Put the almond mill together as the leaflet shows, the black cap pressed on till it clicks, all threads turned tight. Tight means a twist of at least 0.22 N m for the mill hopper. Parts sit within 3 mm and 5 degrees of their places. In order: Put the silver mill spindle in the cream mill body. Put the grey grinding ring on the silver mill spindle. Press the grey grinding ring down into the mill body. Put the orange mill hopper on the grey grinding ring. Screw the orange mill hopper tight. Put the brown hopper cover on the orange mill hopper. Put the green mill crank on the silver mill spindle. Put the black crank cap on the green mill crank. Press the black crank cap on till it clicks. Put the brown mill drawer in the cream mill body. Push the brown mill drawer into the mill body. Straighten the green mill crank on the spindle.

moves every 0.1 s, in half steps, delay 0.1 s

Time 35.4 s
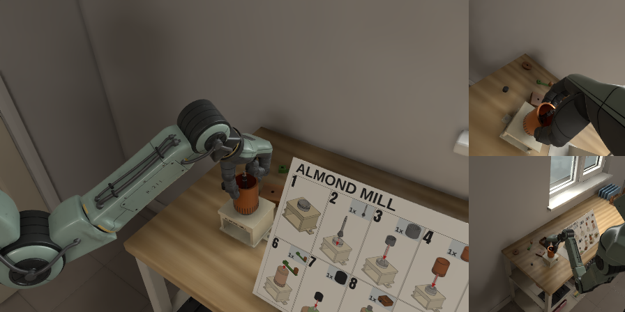C538 R496642407500600500561500579050t520521649i531589650m508590650r487551567e409617348

R500500497500560500500
R500500497500568500500
R500500497500570500500
R500500497499570499500
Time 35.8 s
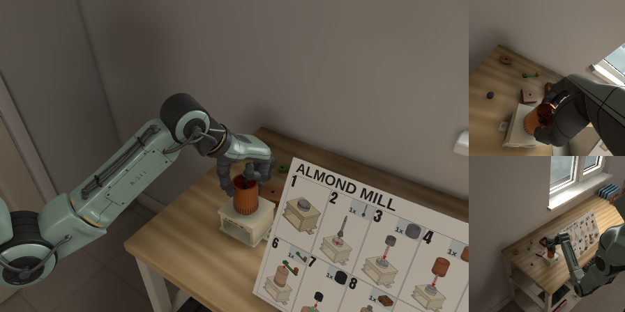C538 R496642408500600500588500547049t520521649i532589650m508591650r487551567e404618349

R500500497499572499500
R500500497500574500500
R500500497500576500500
R500502497499578501500
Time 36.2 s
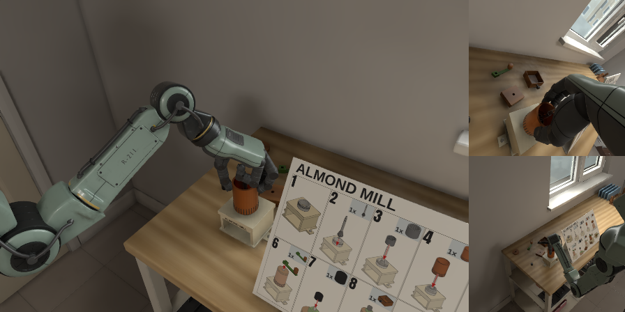C538 R496642408500600500600500494049t521521649i532589650m509591650r487551567e404617355

R500502497499580501500
R500502497497578500500t499515498i499492499m499492499
R500502497499568499500t500504500i500498500m500498500
R497500497500552500500t499500500i500501500m500501500
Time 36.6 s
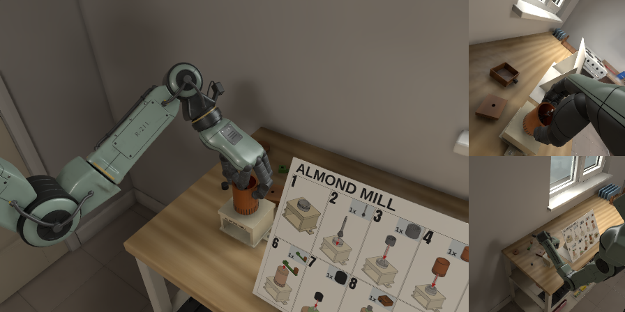C538 R496642408500600500579500438050t521521649i532589650m508590650r487551567e411612366

R497500497500528503500t500500499i500501500
R501502499499500501500t500500499i500501500m500501500
R501502499500470500500i500501500m500502500
R500500500500446500500t500498500i500504500m500504500
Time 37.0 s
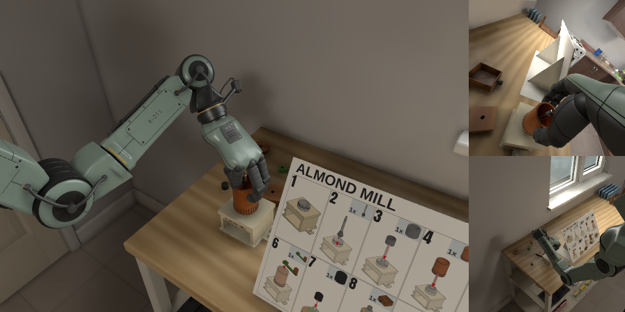C538 R496642407500600500563500422054t521518648i532591650m508591650r487551567e415609371

R500498500500428500500t500497501
R500498500501418499500
R499500501501418499500t499500500i499502500r500498504
R499500501501420499500r500497507
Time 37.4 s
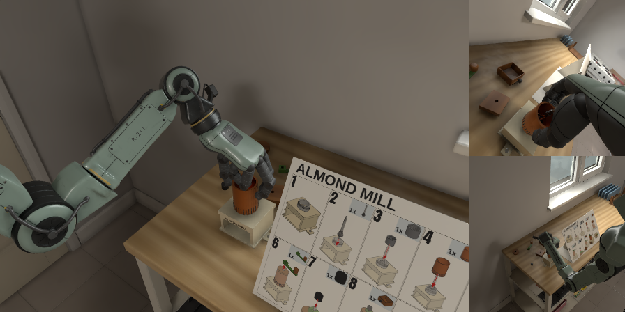C538 R496642407500600499592500461060t521515649i532594650m508595650r487551567e407615361

R501498501501422499500r500497508
R501498501501426499500t499501500r500499507
R501498501503428500500r500500505
R499498501503430500500r500500504
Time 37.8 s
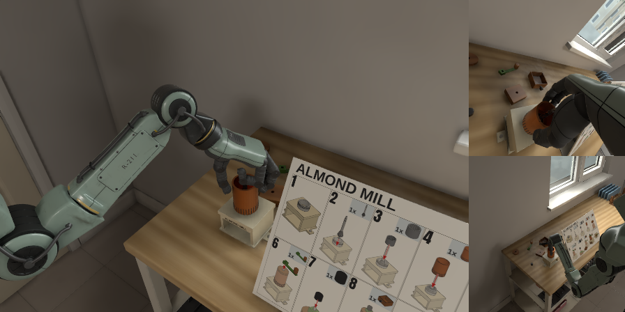C538 R496642407500600499598500519060t520516649i531595650m508595650r487548576e403618352

R500498500501430499500r500500502
R500498500501430499500
R501498501501428501500
R501498501501428501500
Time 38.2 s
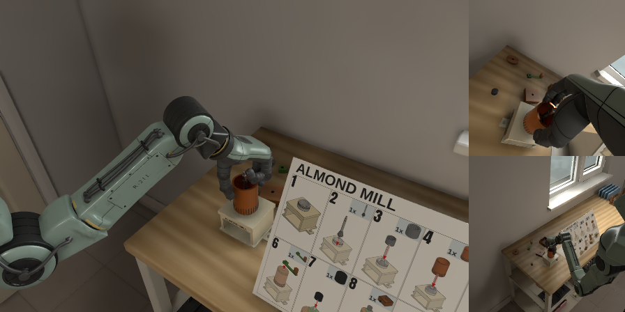C538 R496642407500600499575500566059t520517649i531595650m508595650r487548579e406618348

R501498501503426500500
R500498500501424501500
R500498500500420500500
R500498500500416500500
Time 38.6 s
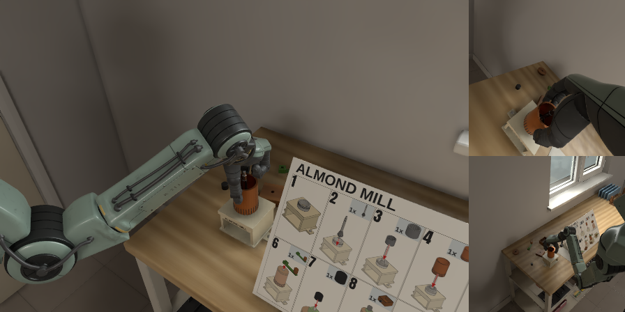C538 R496642407500600499528501596059t520517649i531595650m508595650r487548579e417614349

R500498500501414501500
R500498500501418501500t500503500i500496500m500497500
R500498500499428501500t500505500i500494500m500495500
R500496500499448501500m500495500
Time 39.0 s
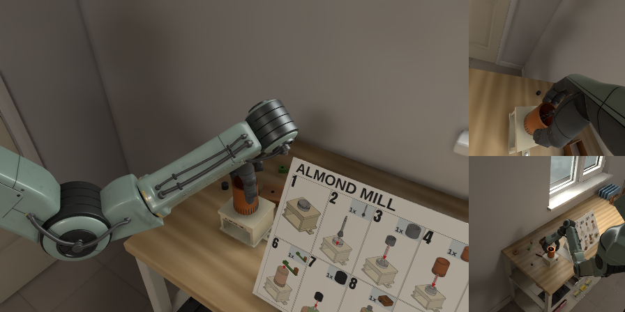C538 R496642407501600500465500594058t520517649i531595650m508595650r487548579e432605353

R500496500501476501500t500499500i500494500m500499500
R499498501500506500500t500503499i499497499m500498499
R500500500500536500500t500513499i499494499m500494499r500501498
R500500500500558500500t501522496i499491498m499491497r500500496
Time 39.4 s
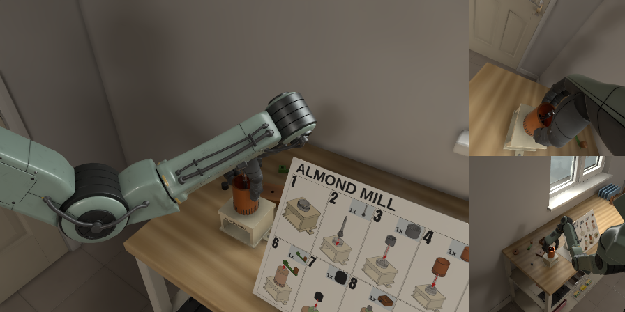C538 R496642408500600500447500585053t520518649i531589650m508592650r487548579e437601355

R500500500500576500500t502524495i499489498m499490497
R500500500500586500500t502524495i499487498m500488497r500500497
R500500500500586500500r500500497
R500500500501582499500r500500497
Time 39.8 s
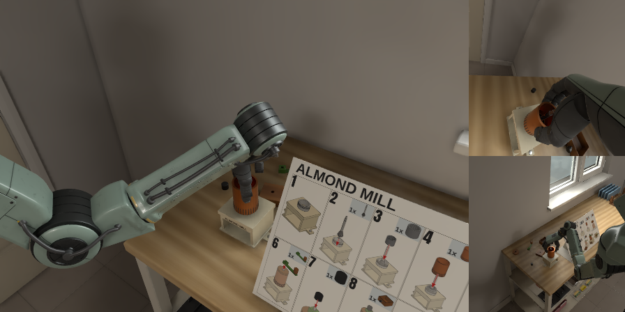C538 R496642407500600500498500600049t520522648i531589650m508591649r487548575e424610350

R500500500500578497500r500501497
R500500500499574499500r500501497
R500500500500572500500
R500500500500570500500r500501497
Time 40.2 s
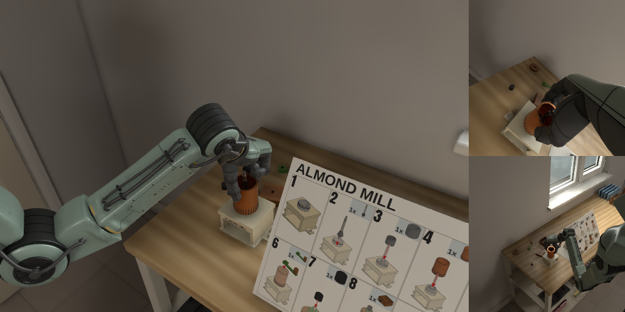C538 R496642408500600500556500583049t520522648i532589650m509591650r487549571e410617348

R501500499499570499500
R501500499499570499500
R500500497500570500500r500502498
R500500497500570500500
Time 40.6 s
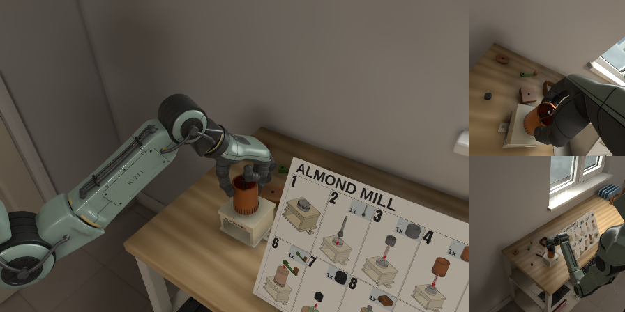C538 R496643408500600500590500543049t520521648i532589650m509591650r487550569e403619349

R501500499499570501500
R500500497499572501500
R500500497499576499500
R500500497499580499500
